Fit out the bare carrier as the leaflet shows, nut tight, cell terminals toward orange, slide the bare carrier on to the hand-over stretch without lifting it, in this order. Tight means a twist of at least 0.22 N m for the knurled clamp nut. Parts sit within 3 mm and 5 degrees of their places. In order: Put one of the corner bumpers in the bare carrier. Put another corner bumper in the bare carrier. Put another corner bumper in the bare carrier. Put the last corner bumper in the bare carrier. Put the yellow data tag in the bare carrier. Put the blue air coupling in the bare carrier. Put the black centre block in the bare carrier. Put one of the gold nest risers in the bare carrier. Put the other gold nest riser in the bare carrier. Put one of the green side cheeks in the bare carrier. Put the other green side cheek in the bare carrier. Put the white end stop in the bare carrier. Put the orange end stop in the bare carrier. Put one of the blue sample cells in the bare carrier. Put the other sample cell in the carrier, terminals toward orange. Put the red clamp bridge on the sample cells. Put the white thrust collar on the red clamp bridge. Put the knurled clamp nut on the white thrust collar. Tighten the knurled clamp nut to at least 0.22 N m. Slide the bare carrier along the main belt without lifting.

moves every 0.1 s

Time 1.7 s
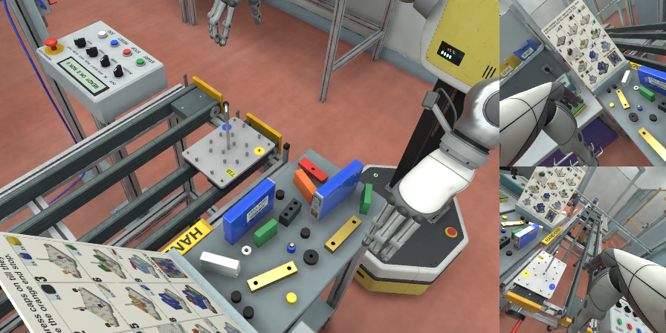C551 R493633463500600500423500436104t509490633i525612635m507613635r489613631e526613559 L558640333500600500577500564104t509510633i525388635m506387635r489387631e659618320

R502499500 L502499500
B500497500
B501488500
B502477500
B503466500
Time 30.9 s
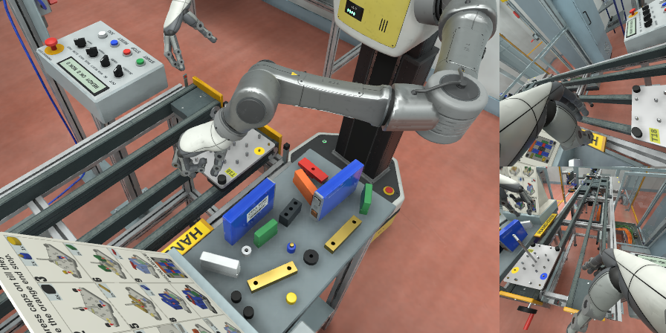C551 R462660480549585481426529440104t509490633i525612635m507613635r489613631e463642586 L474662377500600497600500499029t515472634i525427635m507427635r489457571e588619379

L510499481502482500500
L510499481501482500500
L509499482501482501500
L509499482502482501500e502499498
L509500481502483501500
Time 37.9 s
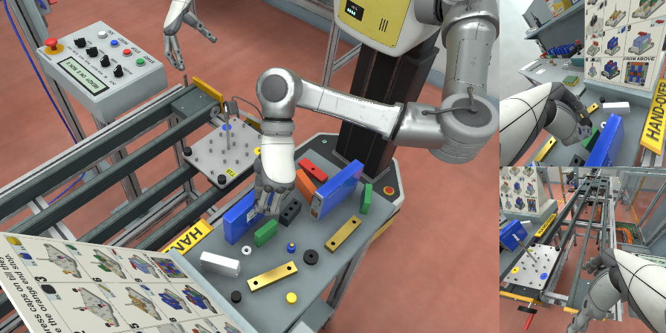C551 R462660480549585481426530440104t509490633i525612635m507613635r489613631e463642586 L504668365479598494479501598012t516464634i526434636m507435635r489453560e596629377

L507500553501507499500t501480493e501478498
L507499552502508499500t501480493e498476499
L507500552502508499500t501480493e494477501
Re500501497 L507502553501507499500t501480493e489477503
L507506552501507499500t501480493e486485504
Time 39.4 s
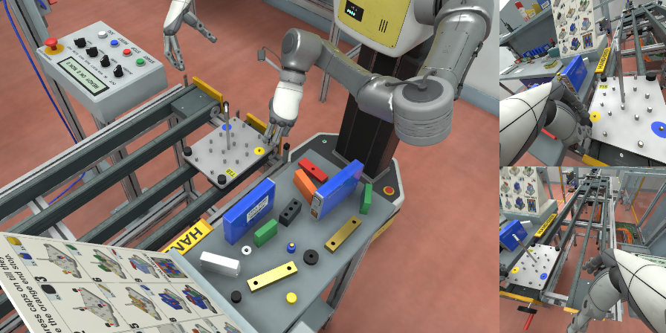C551 R462660480549585481426529440104t509490633i525612635m507613635r489613631e463642586 L511687426479598502509500600012t516464634i526434636m507435635r489453560e580625384

Lt500480493
Lt500480493
Lt500480493
Lt500480493
Lt500480493
L501500499t500480493
L500500499t500480493i498513496
Lt500480493
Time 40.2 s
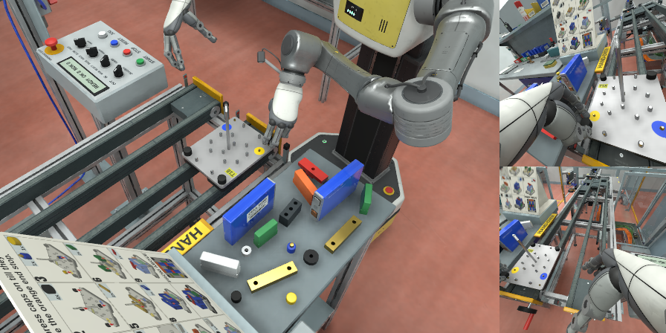C551 R462660480549585481426529440104t509490633i525612635m507613635r489613631e463642586 L511687426479598502509500600012t516464634i526434636m507435635r489453560e580626384

Lt500480493
Lt500480493
Lt500480493
Lt500480493
L503501501t500480493
L504502502t500480493
L503504501t500480493
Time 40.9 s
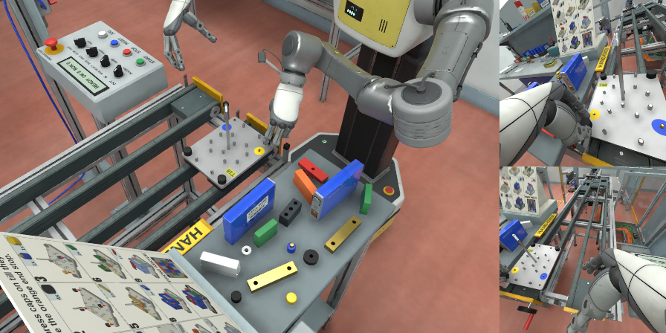C551 R462660480549585481426529440104t509490633i525612635m507613635r489613631e463642586 L512688426479598502509500600012t516464634i526434636m507435635r489453560e580626384

L502505500t500480493i498513495
L502505500t500480493
L501505500t500480493
L501505500t500480493
L501505500t500480493
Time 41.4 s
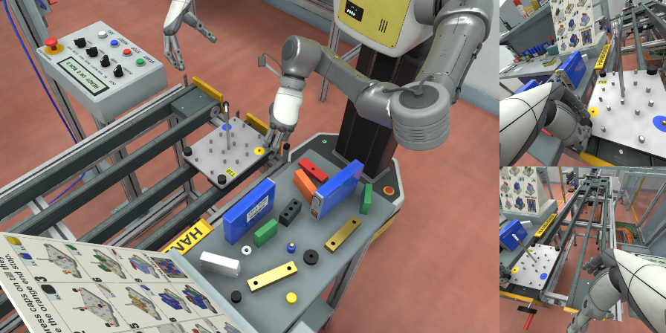C551 R462660480549585481426529440104t509490633i525612635m507613635r489613631e463642586 L512691426479598502509500600012t516464634i527435636m507435635r489453560e580628384

L502505500t500480493
L502506500t500480493
L501508500t500480493e499502501
L501508500t500480493m500507497
Lt500479493i497512496
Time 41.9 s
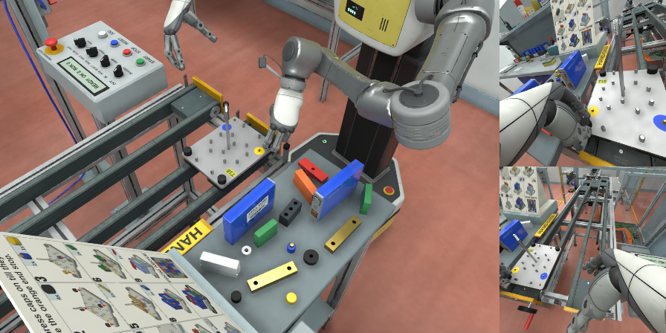C551 R462660480549585481426529440104t509490633i525612635m507613635r489613631e463642586 L512692426478598502509500600012t516464634i527435635m507435634r489453560e580628384

Lt502479493i497511497m499508497
Lt502479492i497511496
Lt502480493
L501505500t501490497i499505498m500504498
L501500500500500500500t500500501i501500500m501500500
L501499500t500501500m501499500
L501499500i500499500
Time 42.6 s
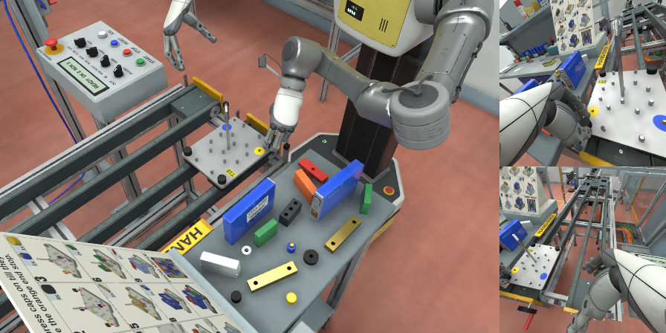C551 R462660480549585481426530440104t509490633i525612635m507613635r489613631e463642586 L512692426479598502509500600015t516466635i527434636m507435634r489453560e579628384

L501499501t500500499m500498500
Lt500501500i499498500m500498500
L502494499t499505500i500494500m500494500r500501501
L502488496t499503500i499495500m500494501r500502505
L505484487500498500500t499503500r500501505
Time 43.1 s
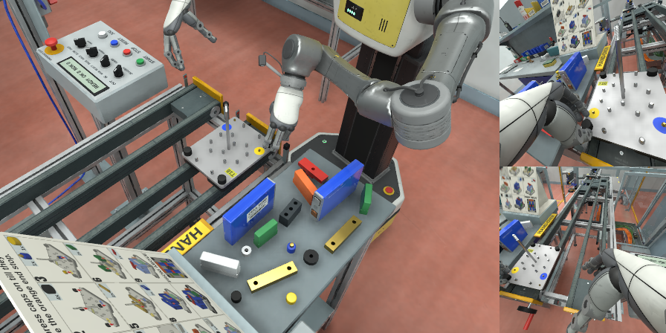C551 R462660480549585481426529440104t509490633i525612635m507613635r489613631e463642586 L512689426478598502509500600024t515469634i526428636m507429634r489454562e580627384

L508482475500496500500t500503500i500498500m500497501r500501506
L511480463500495500500i500499500m500499500r500501505e527481486
L514480456500494500500r500501505e533479485
L514480453500494500500e535480486
L514480452500493500500
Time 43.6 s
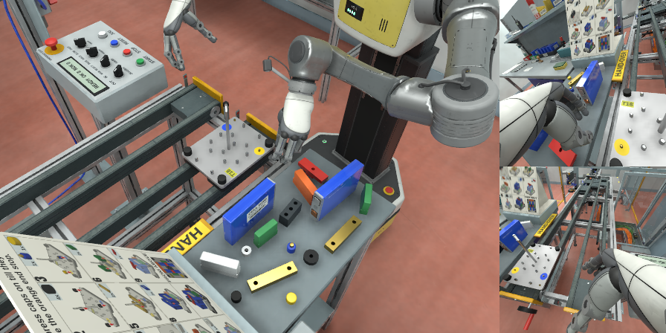C551 R462660480549585481426529440104t509490633i525612635m507613635r489613631e463642586 L517679406479598500500500600029t515472634i526427636m507426635r489456570e595617376

L512482450500493500500
L509485449500493500500r500501501
L504488448499493500500
L500492448499492500500e512493498
L496496448500492500500e506497499
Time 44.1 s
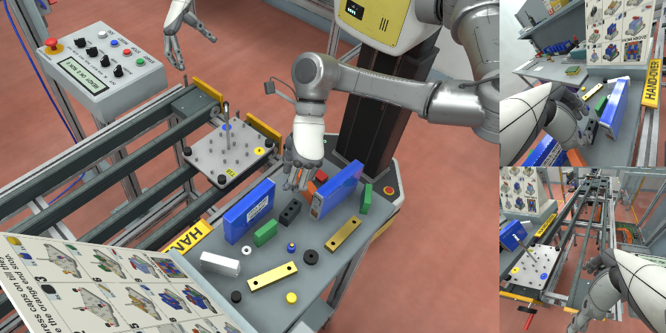C551 R462660480549585481426529440104t509490633i525612635m507613635r489613631e463642586 L519672378479598498486500599029t515472634i526427636m507426635r489457572e609612373

L492498448499492501500e500499500
L489500449499492501500
L485503450499492500500
L481508453499493500500
L476512456499493501500
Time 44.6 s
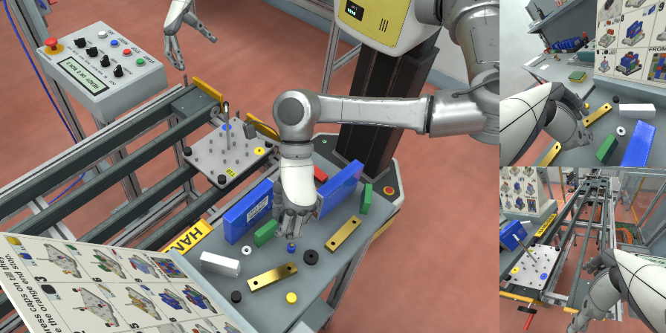C551 R462660480549585481426529440104t509490633i525612635m507613635r489613631e463642586 L512674351481598495472499596029t515472634i526427636m507426635r489457572e604613374

L472516459498493501500e462515510
L470519462498493501500e454517514
L470519466498494501500e452519518
L472518470498495501500
L477515475498496501500
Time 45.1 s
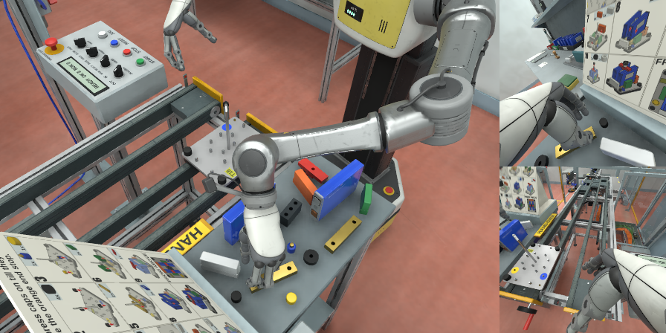C551 R462660480549585481426529440104t509490633i525612635m507613635r489613631e463643586 L496684330481598493461499592029t515472634i526427636m507426635r489457572e583622382

L483514482498497501500
L490512490498498501500
L496510497
L500507501
L501503501
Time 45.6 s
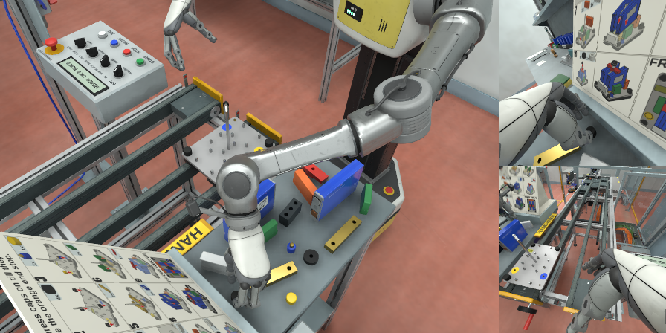C551 R462660480549585481426529440104t509490633i525612635m507613635r489613631e463642586 L491690324481598491458500591029t515472634i526427636m507426635r489457572e573628388

L501501501
hold
hold
hold
hold
L502499502
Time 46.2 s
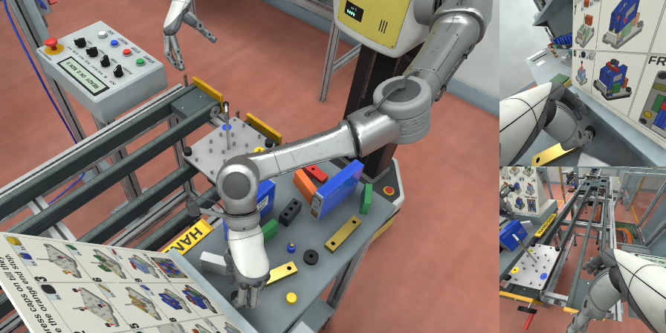C551 R462660480549585481426529440104t509490633i525612635m507613635r489613631e463642586 L491690324481598491458500591029t515472634i526427636m507426635r489457572e572628389

hold
hold
L503500501
L503505501
L503511500501499499500
L502515500
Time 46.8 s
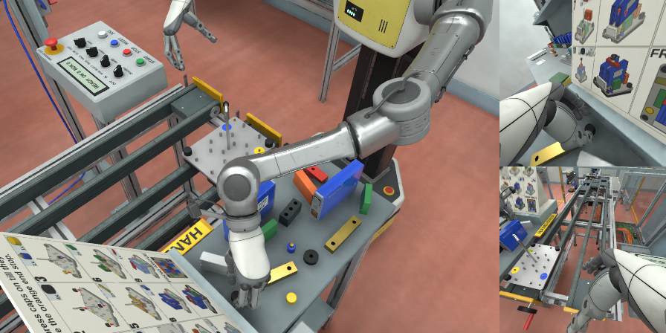C551 R462660480549585481426529440104t509490633i525612635m507613635r489613631e463642586 L491693325482598491458500591029t515472634i526427636m507426635r489457572e572630389

L501515502500500500500
L502511501
L503507501
L503503501
hold
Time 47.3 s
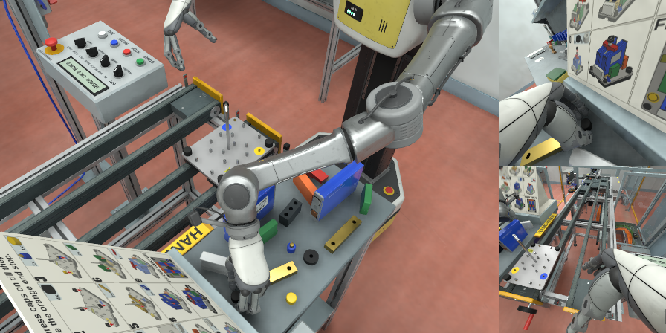C551 R462660480549585481426529440104t509490633i525612635m507613635r489613631e463642586 L491699325482598492458500591029t515472634i526427636m507426635r489457572e571634390

hold
Lt501496500i500504500m500503500
Lt501495500i500506500m500504500
Lt501495500i500506500m500504500
Lt501496500i500506500m500504500
Lt501496500i500506500m500504500
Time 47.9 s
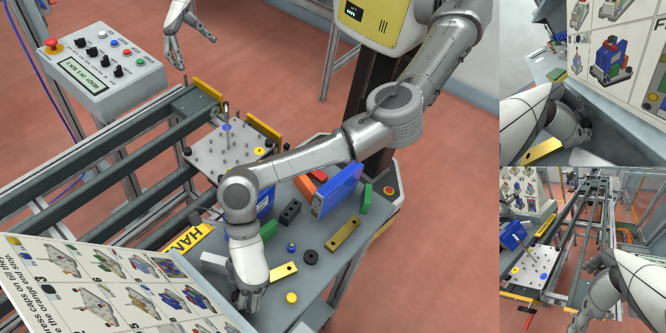C551 R462660480549585481426529440104t509490633i525612635m507613635r489613631e463642586 L491699325482598491458500591019t516467634i526433636m507431635r489457572e571634390

Lt501496500i500506499m500504500
Lt500501500i500501499m500504500
Lm500504500
Lt500498499i499502499m500499500
Lt501489497i499506499m500502499r500500499
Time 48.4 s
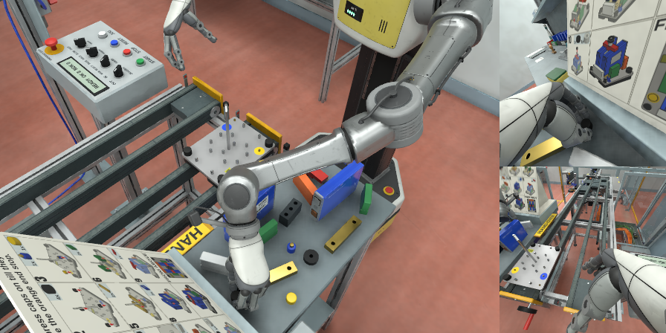C551 R462660480549585481426529440104t509490633i525612635m507613635r489613631e463642586 L491699325482598491458500591016t516468635i526435635m507435635r489457572e571634390

Lt502482495i499509498m500504497r500500497
L502495501t502483495m500506497
L501487501t501484496i498509497r500500497
L502477503500501500500t501485495i497510496r500500497e502485498
L505469508500502500500t501485495i497511496m499506498r500500497
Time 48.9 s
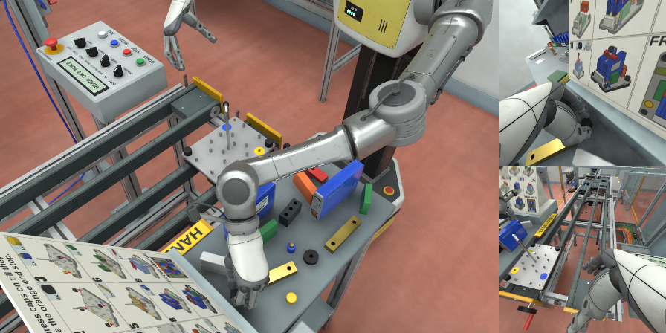C551 R462660480549585481426530440104t509490633i525612635m507613635r489613631e463642586 L491694325482598491458500591013t516464634i526435636m507436634r489457567e572630389

L509465517500505500500t501483495r500500497
L513467530501509500500t502481494i498512496m499507498r500499497
L516470539501512500500t502479493i498513495m500507497r500499497
Re499500497 L518473543501513500500t502479493r500499497e535478484
L518475544501513500500t502480493e530480488
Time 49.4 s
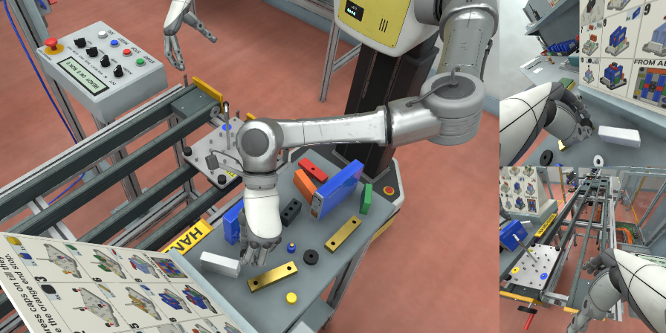C551 R462660480549585481426530440104t509490633i525612635m507613635r489613631e463642586 L497677341480598493474501596012t516464634i526435636m506436635r489456563e590617378

L517476545502513499500t502480493r500499498e527483491
L517478546502514499500t502480493e524486493
L516479547501514499500t501480493r500498499e521485495
L513481547501514499500t501480493
L510485549502515499500t501480493
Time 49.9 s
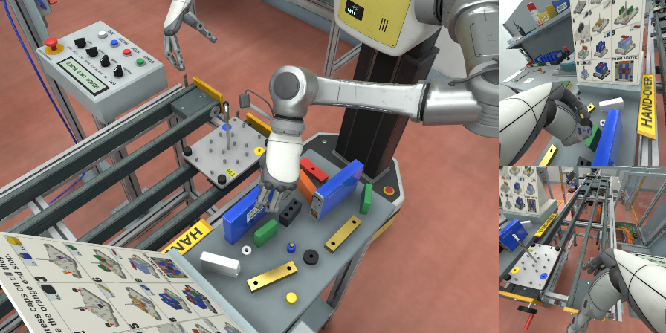C551 R462660480549585481426530440104t509490633i525612635m507613635r489613631e463642586 L505666366479598498499501600012t516464634i527435635m507436635r489454561e604609374

L506490551502516500500t501480493
L503494552501516500500t501480493
L500498553501517499500t501480493i497513495e493498502
L499499553501517499500t501480493e490496503
L498499553501516500500t501480493
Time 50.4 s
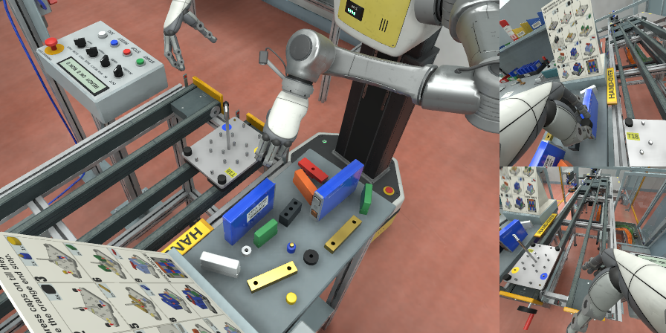C551 R462660480549585481426530440104t509490633i525612635m507613635r489613631e463642586 L507663394480598505528501596012t516464634i526436635m507437635r489453560e604606375

L496499553501516500500t501480493
L492500553501516500500t501480493
L487500551501516500500t501480493e474500508
L483499550501516500500t501480493
L480499548501515500500t501480493
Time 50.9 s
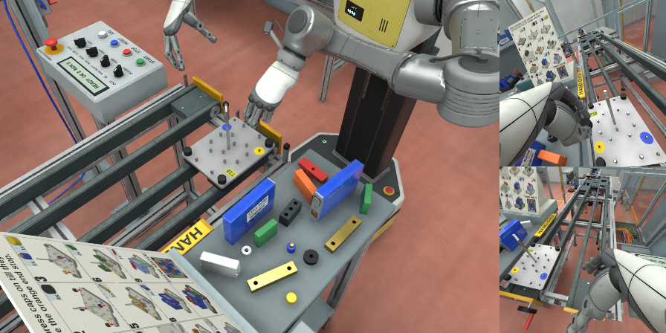C551 R462660480549585481426530440104t509490633i525612635m507613635r489613631e463642586 L501663422483598511555500584012t516464634i526435635m507437635r489453560e591607378

L478500547501515500500t501480493i497514495
L477500546500515500500t501480493
L479508542500513500500t501480493e468508516
L482520538501512501500t501480493e472516516
L488532527501509501500t501480493e481524510
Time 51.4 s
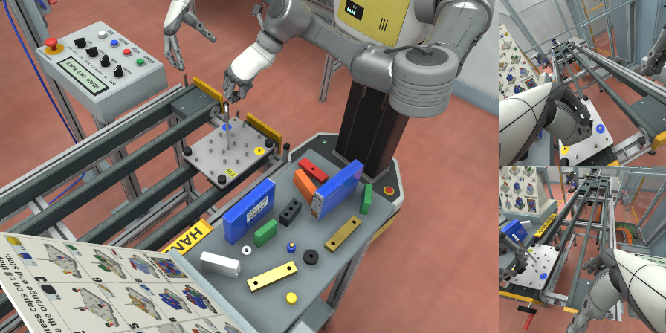C551 R462660480549585481426529440104t509490633i525612635m507613635r489613631e463642586 L489667446487598515574500567012t516464634i526435636m507437635r489453560e574611387

L495538513t501480493e489530506
Re499501498 L499537503t501480493e496528503
L502531500t501480493
L502521499500500501500t501480493
L502514500t501480493
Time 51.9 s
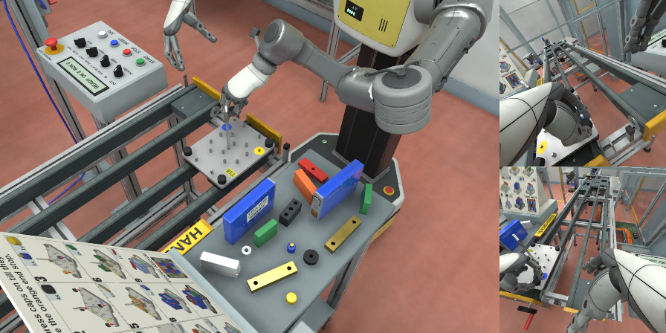C551 R462660480549585481426530440104t509490633i525612635m507613635r489613631e463641586 L488684449487598516577500564012t516464634i526435636m507437635r489453560e571623389

L501509501t501480493
Lt501480493
Lt501480493
L502499499t501480493
Lt501480493
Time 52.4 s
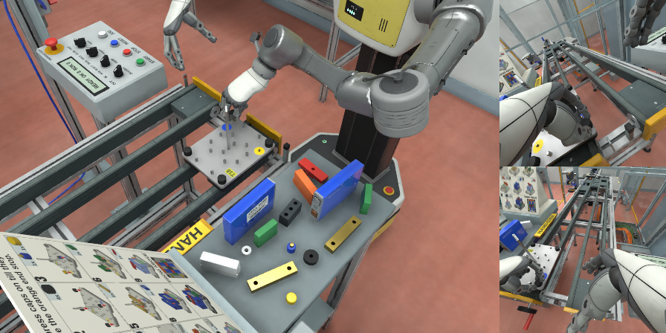C551 R462660480549585481426530440104t509490633i525612635m507613635r489613631e463642586 L488687449487598516577500564012t516464634i526435636m507437635r489453560e571625389

Lt501480493
Lt500480493
L501499499t500480493
Lt500480493
Lt500480493
Lt500480493
Lt500480493m500506497
Lt500480493
L503500500t500480493
L504502499t500480493
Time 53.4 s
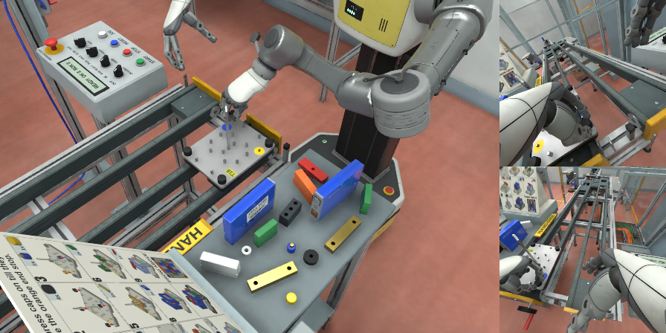C551 R462660480549585481426529440104t509490633i525612635m507613635r489613631e463642586 L488687449487598516577500564012t516464634i526435636m507436634r489453560e571625389

L503504499t500480493i497515494
L502504500t500480493
L502505500t500480493
L502505500t500480493m500506498
L501505500t500480493
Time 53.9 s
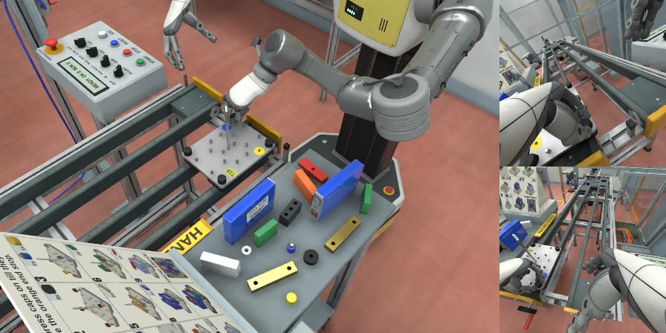C551 R462660480549585481426529440104t509490633i525612635m507613635r489613631e463642586 L488690449487598516577500564012t516464634i527436635m507436634r489453560e572628389

L501505500t500480493
L501505500t500480493
L502506500t500480493
L502507500t500480493i496514495
L501508500t500480493e499502501
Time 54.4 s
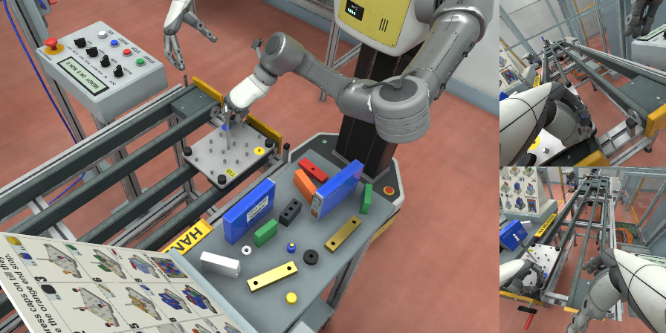C551 R462660480549585481426529440104t509490633i525612635m507613635r489613631e463641586 L488691449486598516577501564012t516465634i527436635m507436635r489453560e572629389

Lt500480493
L502507500t500479493
Lt500479493m500505498
Lt500481494i498513495
L502504500t500491498i499506498m500502499
L502499500500500500500t500501500i499500500m500500501
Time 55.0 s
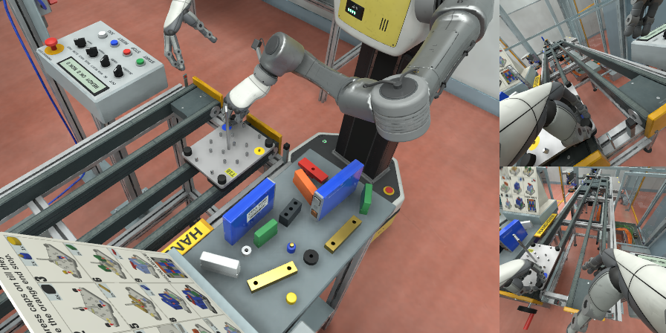C551 R462660480549585481426529440104t509490633i525612635m507613635r489613631e463642586 L488691449486598516577501564012t516465634i526436635m507436634r489453560e572628389

L502498500i499499500m500499500
Lt500501500
L502499501i500499500m500499500
L502498501t500501500i500498500m500498500
L502494499t499505499i500494499m500493500r500501502
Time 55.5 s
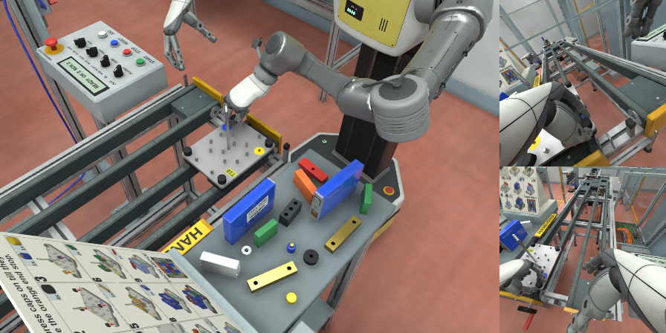C551 R462660480549585481426529440104t509490633i525612635m507613635r489613631e463641586 L488691449486598516577501564017t516467634i526433636m507434635r489453560e572628389

L503488496500501500500t500500499i500498499m500497500r500502505
L510483487500502499500t500502500i500497500m500496500r500501505
L518482477500503499500t499504501i500496501m500495501r500501506e525482483
L525483468499504499500i500495501r500501505e535480479
L529483461498505499500t499504500r500501505e543480477
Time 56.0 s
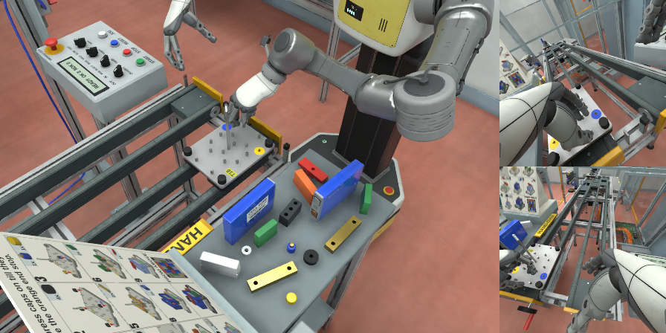C551 R462660480549585481426530440104t509490633i525612635m507613635r489613631e463641586 L495683440488598515579500561029t515472634i526426636m507426635r489456568e582621382

L531483459498506498500r500501503e549479478
L531484459499506498500m500499500e551479482
L530484458499505498500e551480486
L530484457498505498500e552480489
L528486456498506499500e551482493
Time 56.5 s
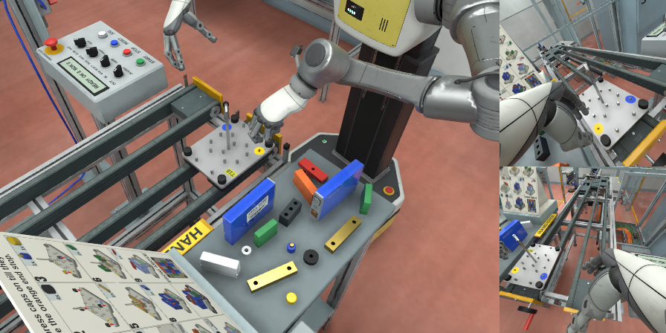C551 R462660480549585481426529440104t509490633i525612635m507613635r489613631e463641587 L510675417492599513585500552033t515474634i526425636m507425635r489457571e610610373

L525489454498506499500e546482497
L521493451498506498500
L518496449498506498500
L516498449497506499500
L515499449497506499500
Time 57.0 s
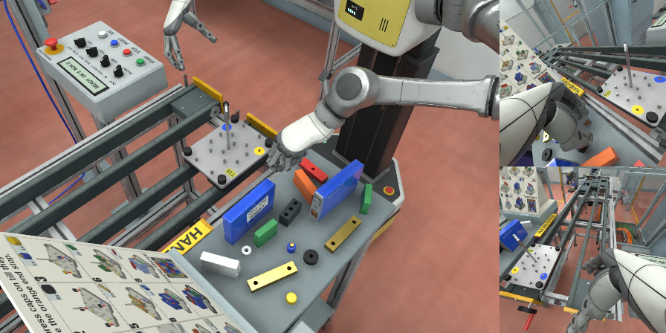C551 R462660480549585481426529440104t509490633i525612635m507613635r489613631e463641587 L521672390496599510591500542033t515474634i526425636m507425635r489457571e631602372

L513500449498506499500
L512501448498506499500e510491503
L508505449497506500500e502493502
L504508449497506500500e493501499
L500513450497505499500e486506497
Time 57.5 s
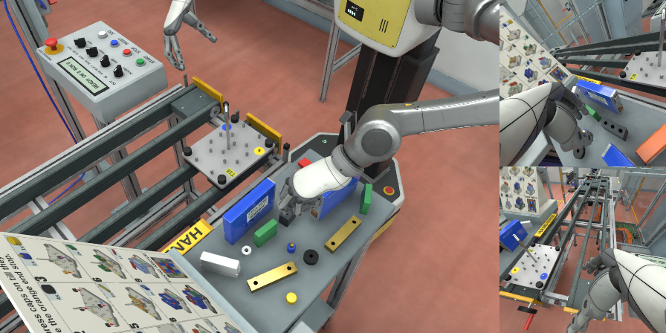C551 R462660480549585481426529440104t509490633i525612635m507613635r489613631e463642586 L525674362498600507595500531033t515474634i526425636m507425635r489457571e636599373

L496517450497505499500e477509496
L493519452497505499500e472513496
L492519452497505500500e472517497
L493518455497505500500
L494518460497504499500
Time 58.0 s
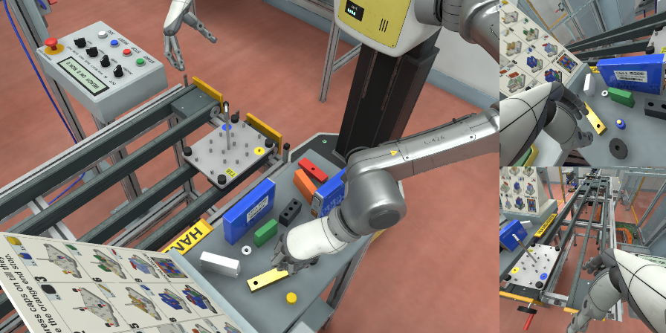C551 R462660480549585481426529440104t509490633i525612635m507613635r489613631e463641586 L522684335499600503598500521033t515474634i526425636m507425635r489457571e624606372

L495516468497504500500
L496514477497503500500
L498512487
L500510495
L501506500
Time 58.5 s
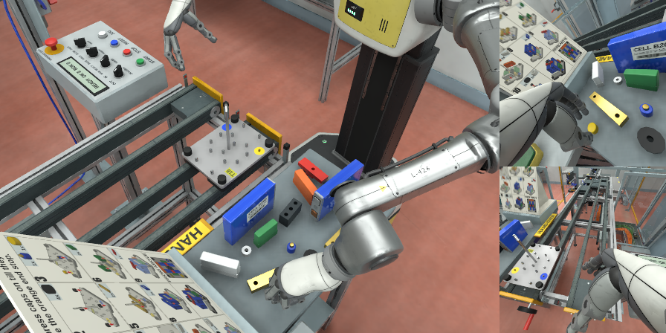C551 R462660480549585481426529440104t509490633i525612635m507613635r489613631e463641587 L519692323500600500599500517033t515474634i526425636m507425635r489457571e615616372

hold
hold
hold
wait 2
L500499502
hold
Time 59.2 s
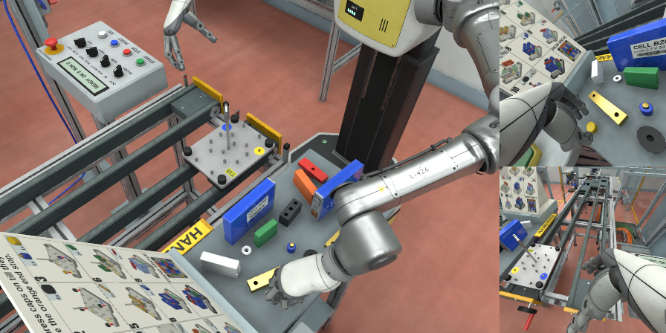C551 R462660480549585481426530440104t509490633i525612635m507613635r489613631e463641587 L519693323500600500598500517033t515474634i526425636m507425635r489457571e615616372

hold
L500505502
L499511502
L500511501501500500500
L501506501
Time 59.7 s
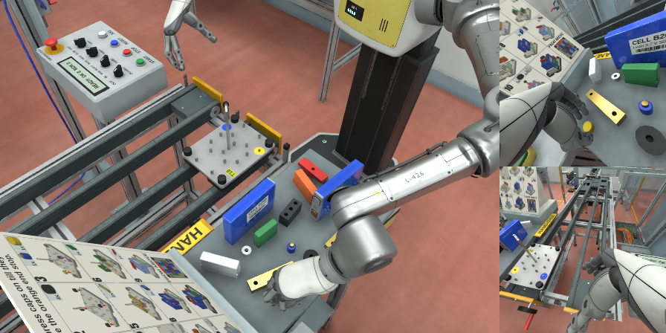C551 R462660480549585481426529440104t509490633i525612635m507613635r489613631e463641587 L519697324500600501598500517033t515474634i526425636m507425635r489457571e614618372

L501505501
L501505501
L501503501
hold
hold
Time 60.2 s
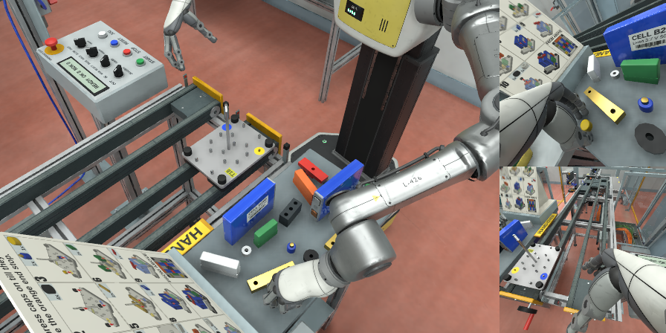C551 R462660480549585481426529440104t509490633i525612635m507613635r489613631e463641587 L519699324500600501598500517033t515474634i526425636m507425635r489457571e614620372

Lt501497500i500505499m500504500
Lt501495500i500507499m500505500
Lm500505500
Lt501496500i500504500m500505500
Lt501497500i500504500m500505500
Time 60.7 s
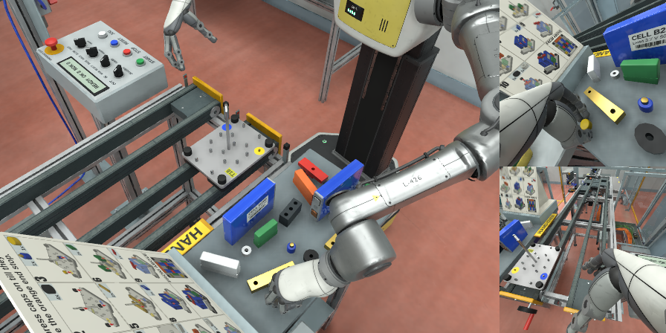C551 R462660480549585481426529440104t509490633i525612635m507613635r489613631e463641587 L519699324500600501598500517020t515468634i526432635m507431636r489457571e614620372

Lt501497500i500504500m500505500
Lt501496500i500504500m500506500
Lt500501500i500504500m500506499
Li500505500m500500499
Lt501494498i499501499m500503498
